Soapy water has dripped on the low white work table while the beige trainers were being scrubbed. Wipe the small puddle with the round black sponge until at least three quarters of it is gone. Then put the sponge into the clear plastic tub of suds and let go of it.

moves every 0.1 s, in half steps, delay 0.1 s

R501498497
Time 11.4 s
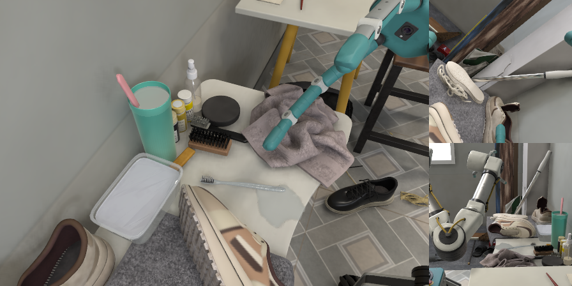C550 R529558295446523419417468547175t500404700i583548700m417548700e614596405

R499502507502500499500t500506500i495497500m505497500
R495512522505500497500t500512500i490494500m510494500
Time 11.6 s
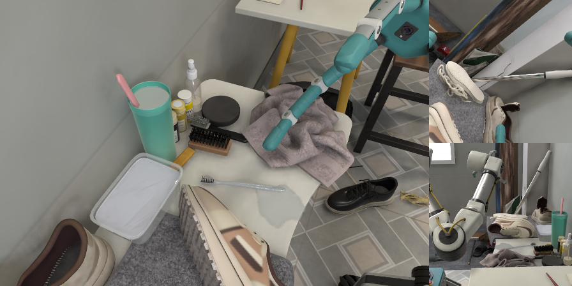C550 R529558295446523419417468547175t500404700i583548700m417548700e614596405

R491524542511502495500t500512500i490494500m510494500
R486534560515502490500t500511500i491495500m509495500
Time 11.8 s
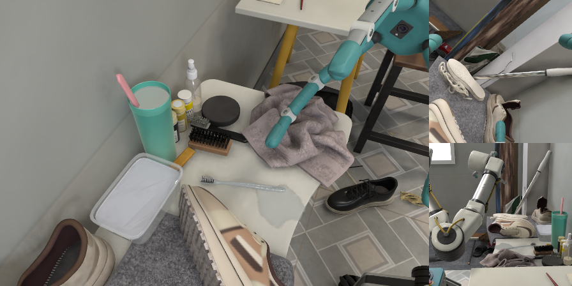C550 R528559298446525420417468546160t500414700i575543700m425543700e615596406

R481544580521504488500t500511500i490495500m510495500
R477554595524504486500t500511500i491495500m509495500
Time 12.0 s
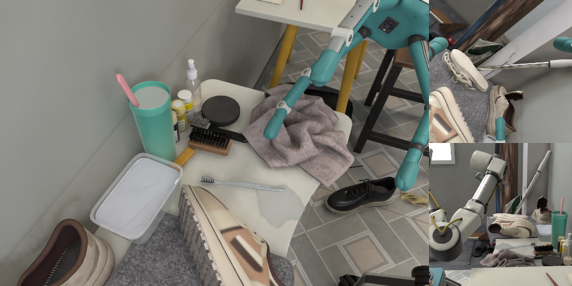C550 R527563304446530422417469545147t500421700i569540700m431540700e618594408

R474562608526504485500t500511500i491495500m509495500
R471566616527504483500t500501500i499499500m501499500
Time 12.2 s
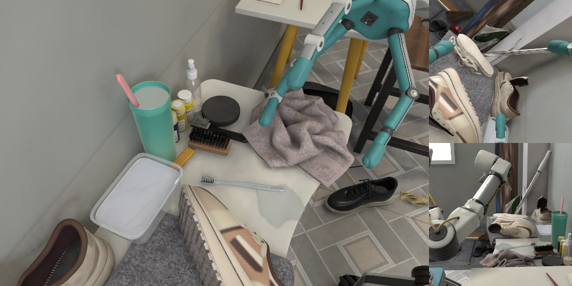C550 R525569313446539425416469544132t500428700i563537700m437537700e622591410

R470568618529504482500t500513501i483490501m517490501
R470566618529504482500t500502500i498499500m502499500
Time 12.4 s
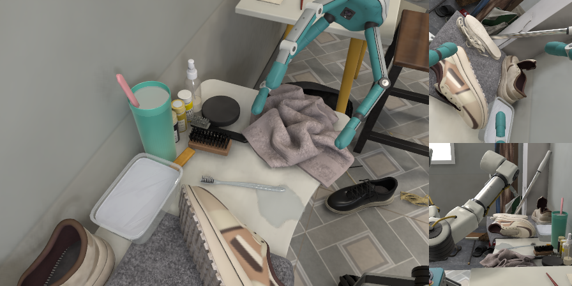C550 R522576324448547429415470543127t500431700i561535700m439535700e625588413

R471568616530504484500t500502499i499499499m501499499
R471568616530506484500
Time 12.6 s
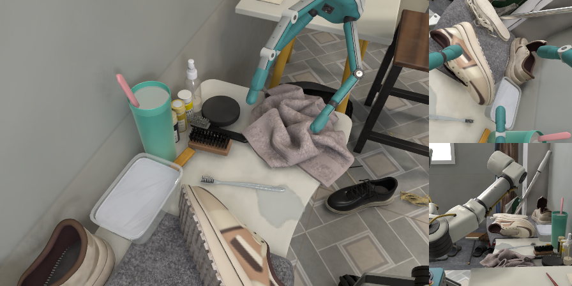C550 R520582335450556434413471541113t500436700i554531700m446531700e627585415

R469568617532506483500
R469568617532506483500
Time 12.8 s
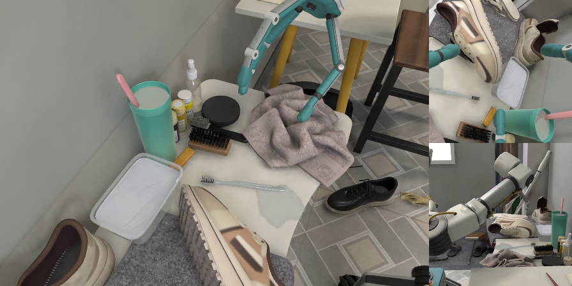C550 R518589346452564440413472540117t500435699i556532699m444532699e628582416

R469568617530504484500
R470568618530504484500
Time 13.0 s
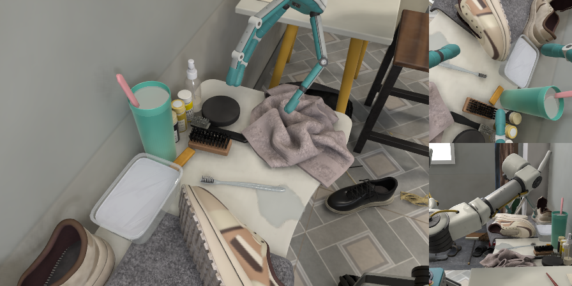C550 R515596357455572447412473538117t500435699i556532699m444532699e627580417

R471566616529506482500
R471564611529506482500
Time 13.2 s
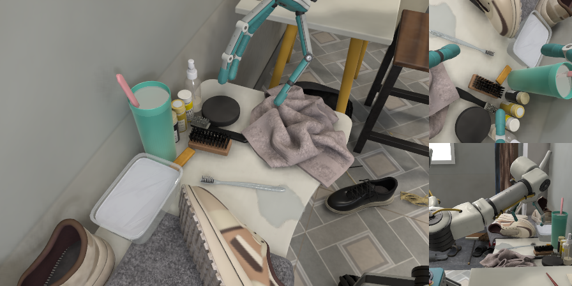C550 R513603369459578453410475537117t500435699i556532699m444532699e625578417

R474560599526504485500
R477552586523504489500
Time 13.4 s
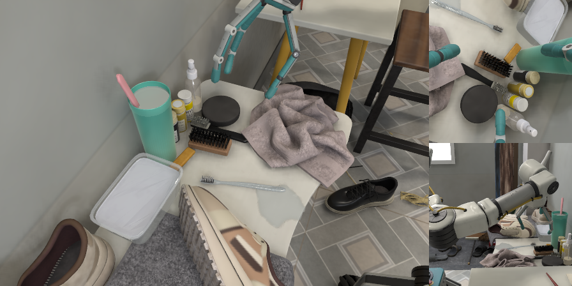C550 R510610380463584461410477536117t500435699i556532699m444532699e622577418

R482542569520504491500
R486530553516502492500
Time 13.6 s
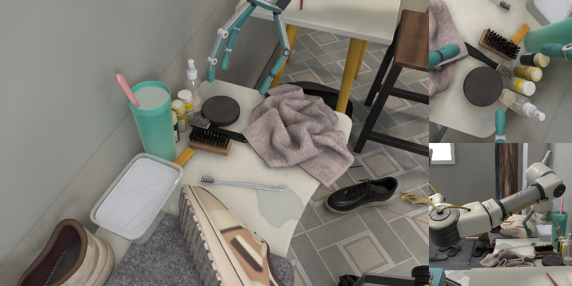C550 R509615388466588467409478536117t500435699i556532699m444532699e620576418

R491518533511502495500
R496508515
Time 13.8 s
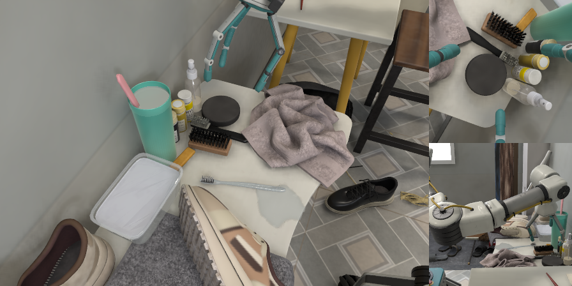C550 R507618393468590471409479535117t500435699i556532699m444532699e618576418

hold
hold
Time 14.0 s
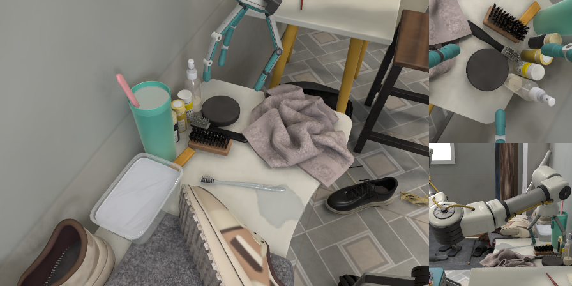C550 R507619394468591472409479535117t500435699i556532699m444532699e617575417

hold
hold
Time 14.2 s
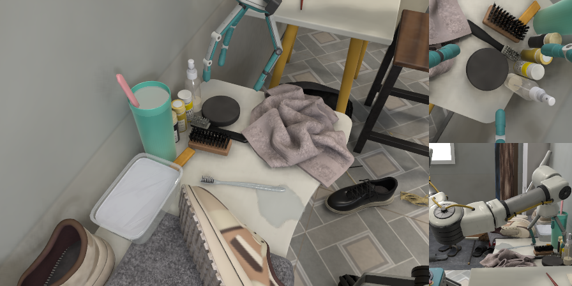C550 R507619394468591472409479535117t500435699i556532699m444532699e617575417

hold
R501494497
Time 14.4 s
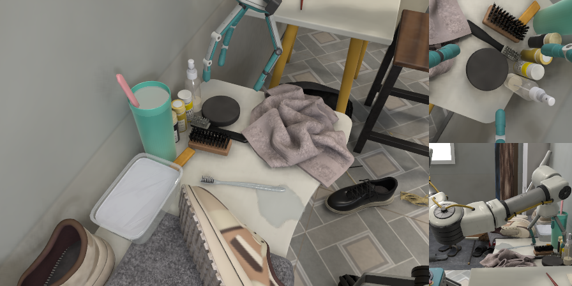C550 R507619394468591472409479535117t500435699i556532699m444532699e617575417

R503494496
hold
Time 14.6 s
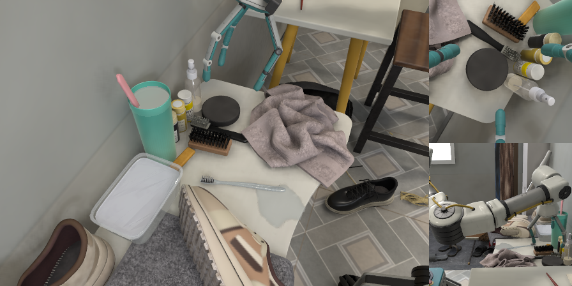C550 R507618394468591472409479535117t500435699i556532699m444532699e617575417

hold
hold
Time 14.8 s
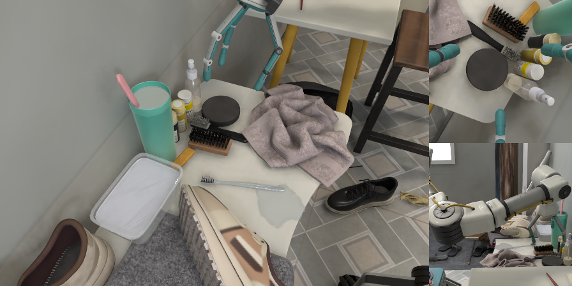C550 R507618394468591472409479535117t500435699i556532699m444532699e617575418

R494512496
R487528495
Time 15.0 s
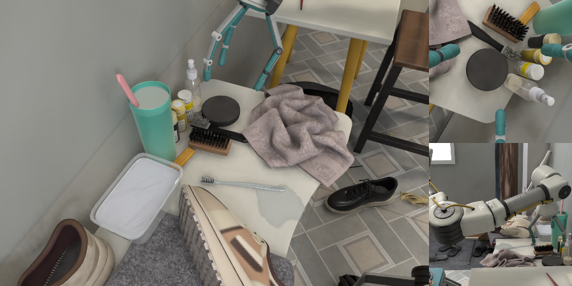C550 R507618394468591472409479535117t500435699i556532699m444532699e617575418

R477548493
R470558492
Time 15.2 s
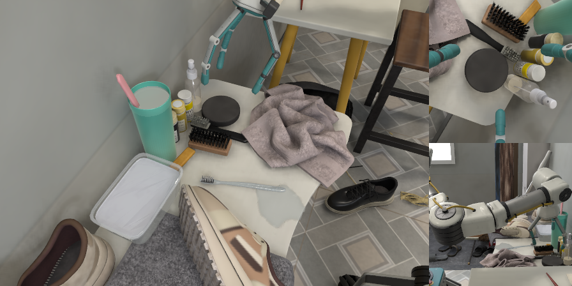C550 R506622394468591472409479535117t500435699i556532699m444532699e616576417

R472562491
R476558492
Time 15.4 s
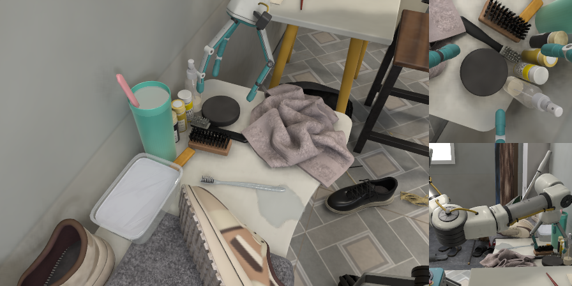C550 R503627393468591472409479535117t500435699i556532699m444532699e614578416

R482550495
R487542495
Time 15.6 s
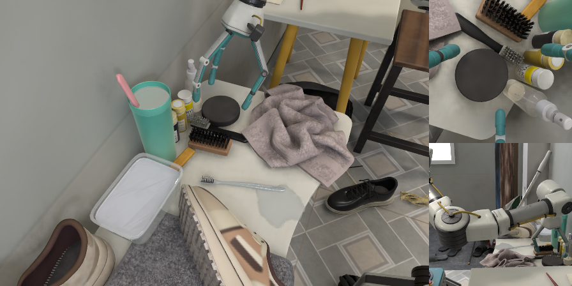C550 R501633393468591472409479535117t500435699i556532699m444532699e613580414

R491540495
R493538495
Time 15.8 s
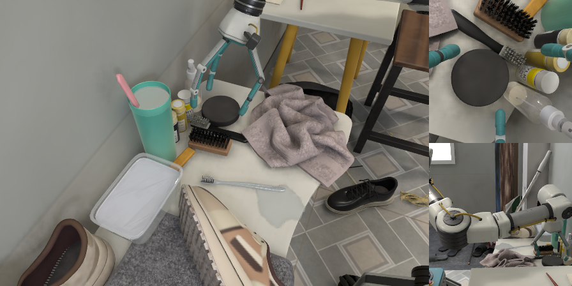C550 R499637393468591472409479535117t500435699i556532699m444532699e612582413

R496536495
R497530495
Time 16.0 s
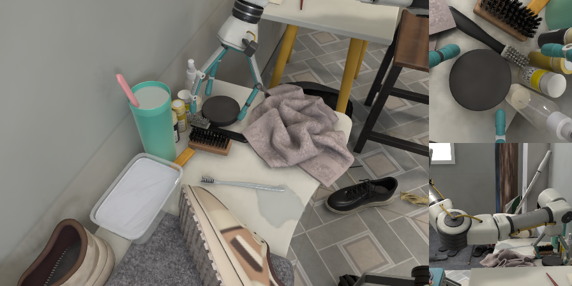C550 R499640392468591472409479535117t500435699i556532699m444532699e611583412

R498518496
hold
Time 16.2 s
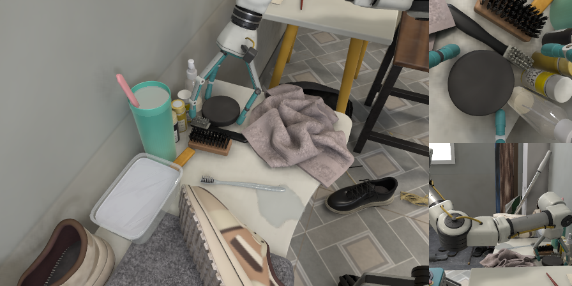C550 R499643392468591472409479535117t500435699i556532699m444532699e611584412

hold
hold
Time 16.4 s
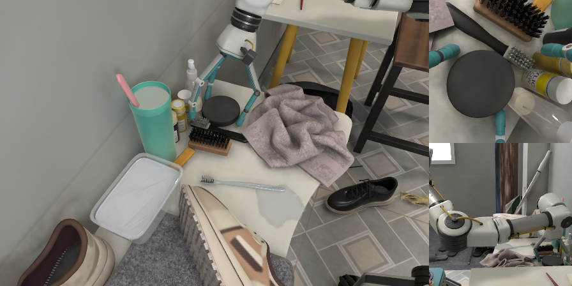C550 R498644392468591472409479535117t500435699i556532699m444532699e611585412

Rt500514500i490494500m510494500
Rt500516500i477487500m514492500
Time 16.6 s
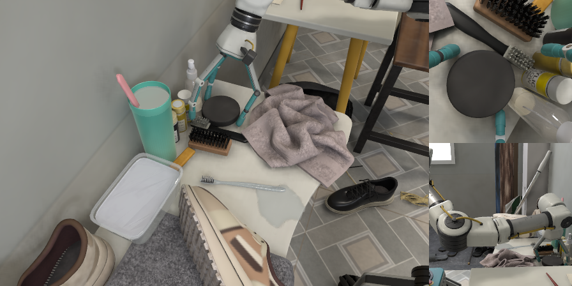C550 R498644392468591472409479535116t500436699i556532699m444532699e611585412

Ri482490502
Ri485492502
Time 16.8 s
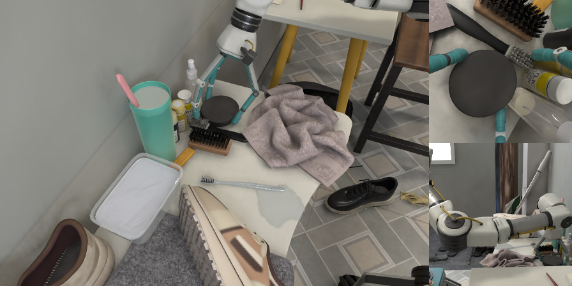C550 R498644392468591472409479535090t500448699i540523700m453528699e611585412

Ri486492502
Ri484491500
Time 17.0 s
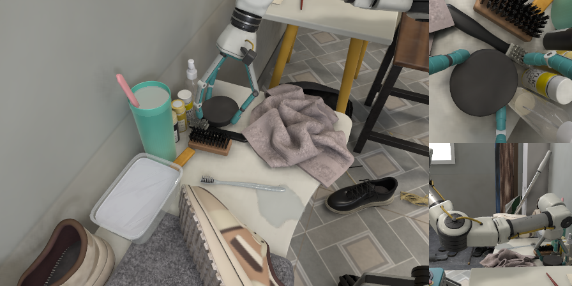C550 R498644392468591472409479535082t500449699i533519701m454527700e611585412

Ri484490499
Ri483490498
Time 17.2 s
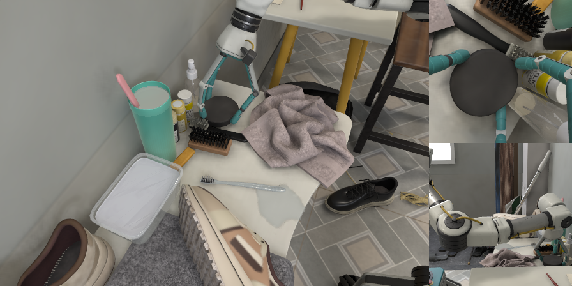C550 R498644392468591472409479535074t500449699i522513702m455527700e611585412

Ri486492498
hold
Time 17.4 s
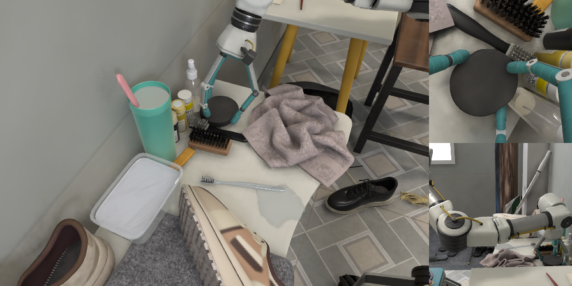C550 R498644392468591472409479535065t500449699i511506700m455527700e611585412

hold
hold
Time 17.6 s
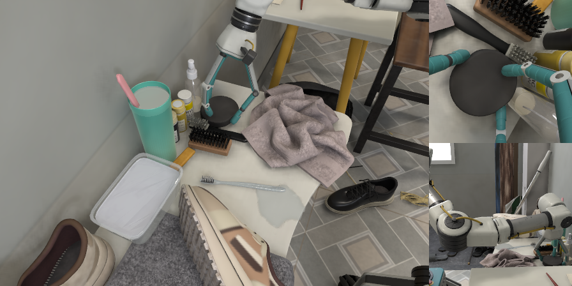C550 R498644392468591472409479535062t500449699i507504700m455527700e611585412

R504482498
R505464497
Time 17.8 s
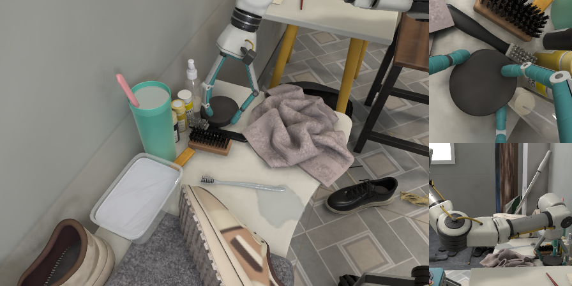C550 R498644392468591472409479535062t500449699i507504700m455527700e611585412

R509440491
R511426477502498499500
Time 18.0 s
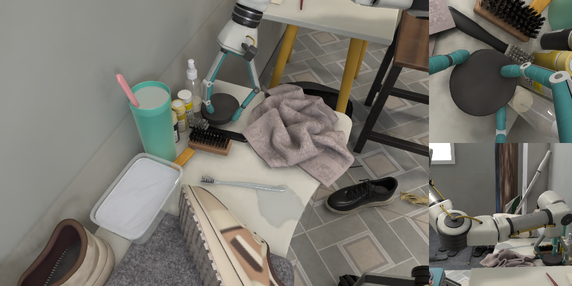C550 R499640392468591472409479536061t500449699i506504699m455527700e611584412

R512424446501498497500
R510430415501500497500
